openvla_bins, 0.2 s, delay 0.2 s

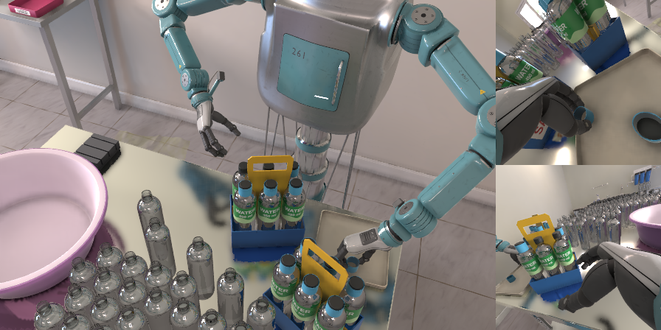R -54 -67 1251, 73 66 17, -42 64 -64, 77, tips 15 1 124, 22 93 125, 4 92 125. L 273 250 1119, -2 70 71, 100 -3 6, 28, tips 15 -25 124, 21 -67 125, 4 -68 126. Base. Camera 1003, 2 -71 -71

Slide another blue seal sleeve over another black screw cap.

128 128 128 128 128 128 206 128 128 128 128 128 128 128 128 128 120 94 123 127 126 127 35 128 128 128 128 128 128 128 128 128 128 128 128
